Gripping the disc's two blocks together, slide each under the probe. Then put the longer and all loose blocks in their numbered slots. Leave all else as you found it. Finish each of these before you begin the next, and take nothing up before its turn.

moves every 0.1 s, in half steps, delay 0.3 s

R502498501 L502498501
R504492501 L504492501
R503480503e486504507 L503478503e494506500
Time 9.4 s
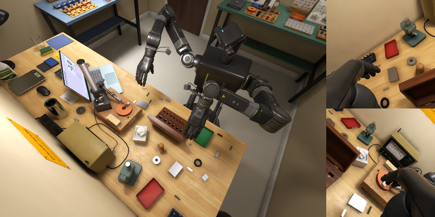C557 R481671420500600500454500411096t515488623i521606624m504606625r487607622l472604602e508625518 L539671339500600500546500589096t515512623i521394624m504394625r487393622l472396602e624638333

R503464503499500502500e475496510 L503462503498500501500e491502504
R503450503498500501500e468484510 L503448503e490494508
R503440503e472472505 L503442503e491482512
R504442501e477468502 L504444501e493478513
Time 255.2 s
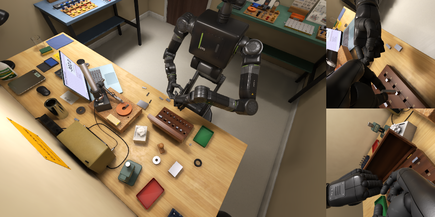C557 R531689401566494425435546439010t518529607i518565608m506543574r490540566l478539559e519709525 L532702383494597476568487428000t515460625i516444626m506456567r490459560l479460554e623674373

R482512513501510457500 L492538493491494492500
R484512512500510460500 L496526498494496495500
R483514510502510459500 L499514498
R483514510502510459500
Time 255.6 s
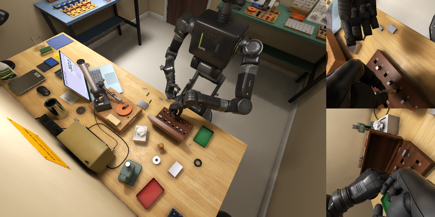C557 R527691403557478421447564444010t518529607i518565608m506543574r490540566l478539559e524709529 L529715379506594465571471435000t515460625i516444626m506456567r490458559l479460554e616676375

R483512510502510459500
R483512510500510460500 L500498500499500498500
R482512509502510459500
R483514508502510459500
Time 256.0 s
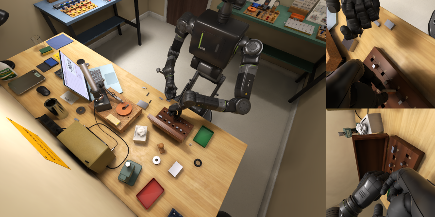C557 R524693405545465418461575447010t518529607i518565608m506543574r490540566l478539559e529709532 L528718378508593463571469437000t515460625i516444626m506456567r490458559l479460554e615677376

R484512509502510459500
R484514509502510459500
R484512509502510459500
R483512508502510459500e516500505
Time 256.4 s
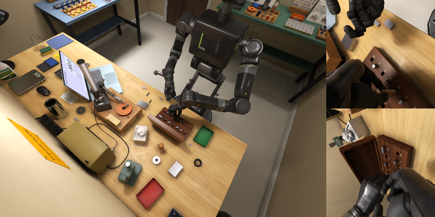C557 R520695407529456415480584450010t518529607i518565608m506543574r490540566l478539559e534709534 L528718378509592463571468437000t515460625i516444626m506456567r490458559l479460554e615677376

R484512509502510459500e504498509
R483512508502510459500e508498507
R483512508502510459500e509498506
R483512508505512459500e512498503
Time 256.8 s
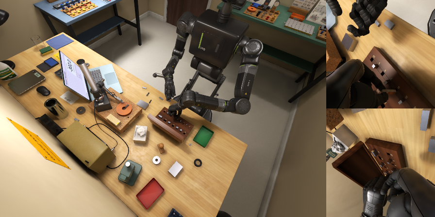C557 R515698409507451413503587451010t518529607i518565608m506543574r490540566l478539559e539709535 L528718378509592463571468437000t515460625i516444626m506456567r490458559l479460554e615677376

R484512509507512460500e508498504
R483510508507512460500e505498504
R483510508509512461500e503500500
R483510508511512462500e503502498
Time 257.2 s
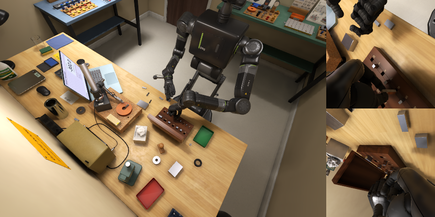C557 R511701410487454412524584452010t518529607i518565608m506543574r490540566l478539559e540708536 L528718378509592463571468437000t515460625i516444626m506456567r490458559l479460554e615677376

R483508508517512462500e507504492
R482506509521512465500e503504488
R480506507522512466500e494504485
R482508506522510466500e481504484
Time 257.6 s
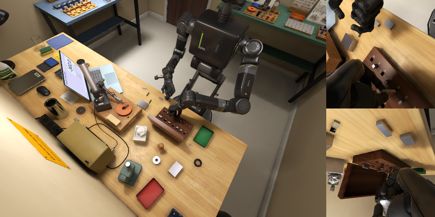C557 R508703412471463412540580454010t518529607i518565608m506543574r490540566l478539559e541708537 L528718378509592463571468437000t515460625i516444626m506456567r490458559l479460554e615677376

R482508506525510467500e468504484
R482508506525512467500e471506477
R481508504525512467500e471506471
R481506504523512468500e461504471
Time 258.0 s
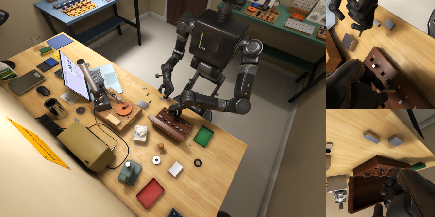C557 R503706413457487411557573462010t518529607i518565608m506543574r490540566l478539559e540709534 L528718378509592463571468437000t515460625i516444626m506456567r490458559l479460554e615677376

R481506504525512467500e459504468
R481508504525512467500
R481508504525510467500
R481508504525510467500
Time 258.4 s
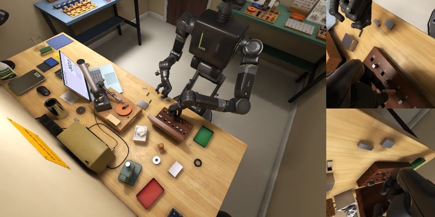C557 R500708414451509414568566468010t518529607i518565608m506543574r490540566l478539559e534710529 L528718378509592463571468437000t515460625i516444626m506456567r490458559l479460554e615677376

R481508504525510467500
R480508503525512467500
R480508503525512467500
R480510503525512467500e457492462
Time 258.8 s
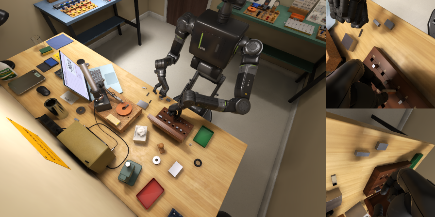C557 R496711416449534421579554473010t518529607i518565608m506543574r490540566l478539559e527711522 L528718378509592463571468437000t515460625i516444626m506456567r490458559l479460554e615677376

R480510503523512468500e444486472
R478510504523510468500
R478510504523510468500 L501498502
R480510503522510469500
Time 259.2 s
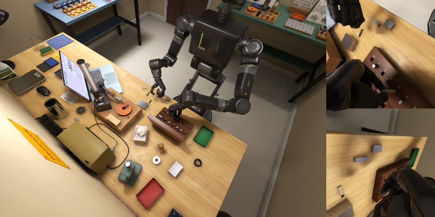C557 R491714417455561434589537474010t518529607i518565608m506543574r490540566l478539559e521710513 L528718378509592463571468437000t515460625i516444626m506456567r490458559l479460554e615677376

R488506501517508480500
hold
R503498500502500499500
hold
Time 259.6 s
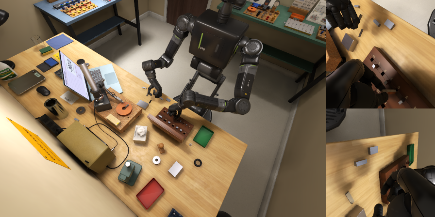C557 R488718418466578447594522472010t518529607i518565608m506543574r490540566l478539559e513708507 L528718378509592463571468437000t515460625i516444626m506456567r490458559l479460554e615677376

hold
R501498502
R498498501502500499500
R494504502509504488500
R487510502517508475500
R483514500523512468500e463482477
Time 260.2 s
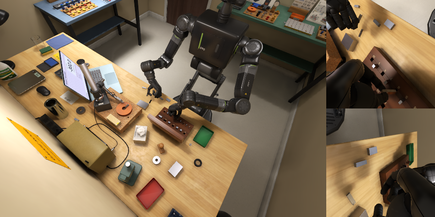C557 R488718418467580449594520472010t518529607i518565608m506543574r490540566l478539559e511707505 L528718378509592463571468437000t515460625i516444626m506456567r490458559l479460554e615677376

R483514500523512468500e456478481
R481516502525512469500e454476485
R484516502522510469500e459476485
R488512501518508477500e464478492
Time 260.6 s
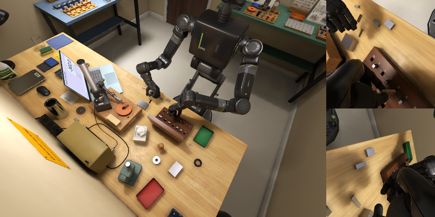C557 R485720418479589460594509468010t518529607i518565608m506543574r490540566l478539559e508706501 L528718378509592463571468437000t515460625i516444626m506456567r490458559l479460554e615677376

R494506502512506483500e475484496
R498502501
hold
hold
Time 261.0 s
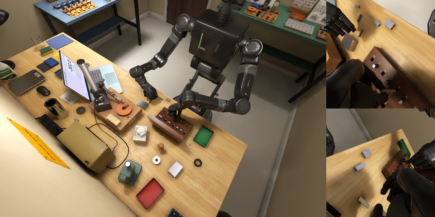C557 R483724419493596473593497463010t518529607i518565608m506543574r490540566l478539559e500701499 L528718378509592463571468437000t515460625i516444626m506456567r490458559l479460554e615677376

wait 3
L503498500
hold
hold
R501498502
hold
hold
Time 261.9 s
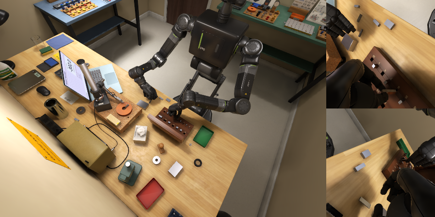C557 R483724419496597476592494462010t518529607i518565608m506543574r490540566l478539559e498700499 L528718378509592463571468437000t515460625i516444626m506456567r490458559l479460554e615677376

R501508502 L502498499501500502500
R500522500 L502500499503500500500
R498538501 L502502499504500499500
R498544501 L500502500504500499500
R501540502
R502532503
R503520500 L501500502
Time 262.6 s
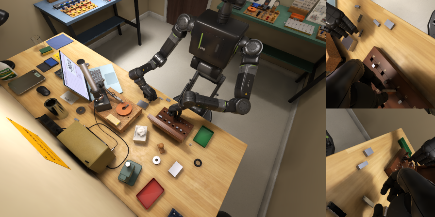C557 R482728419496597476592494462010t518529607i518565608m506543574r490540566l478539559e499701499 L528718378509593465571469437000t515460625i516444626m506456567r490458559l479460554e615677376

R501514502 L498502501
L498504501
Rt500502500i500497500 L497504500
R503504500t500504501i501495500 L497504500
